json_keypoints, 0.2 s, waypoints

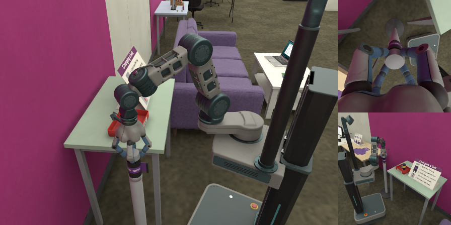R 414 381 160, 0 0 -100, -85 -52 0, 47, tips 0 -33 155, 33 0 156, 0 34 156, -34 0 156. Base. Camera -46 927 833, 39 -73 -56, -88 -48 0
{"arm": {"points": [414.0, 380.7, 279.8, 443.1, 398.4, 159.9, 385.8, 363.2, 159.7], "thumb": [0.0, -32.7, 155.4], "index": [32.8, 0.0, 156.2], "middle": [0.0, 33.6, 156.1], "ring": [-33.5, 0.0, 156.1]}, "base": [0.0, 0.0, 0.000]}

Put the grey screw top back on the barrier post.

{"arm": {"points": [413.7, 379.9, 274.6, 436.7, 393.9, 154.8, 391.6, 366.3, 154.5], "thumb": [0.0, -7.6, 143.3], "index": [-8.5, 0.0, 131.4], "middle": [0.0, -8.3, 130.2], "ring": [7.6, 0.0, 131.5]}, "base": [0.2, 0.0, 0.000]}
